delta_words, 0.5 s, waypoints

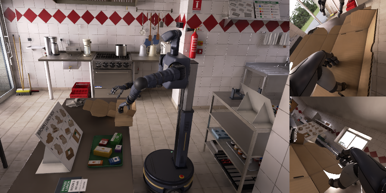R -266 768 1883, -51 68 -53, -46 -73 -50, 61, tips 15 9 125, 21 85 125, 4 84 125, -12 85 122, -28 87 110. L -149 843 1648, -1 100 0, 76 1 -65, 63, tips 15 -8 125, 21 -85 125, 4 -86 125, -13 -86 122, -27 -88 109. Base. Camera 1740, 1 38 93, 100 -3 0

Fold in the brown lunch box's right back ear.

R left 77 down 42 away 11 tipnear 6 cw 7 tipleft 6 open 1t500500500m500500500r500499500l500501500 L down 12 near 3 ccw 1 close 15t501491500i500500500m499501501r500501500 B500500500
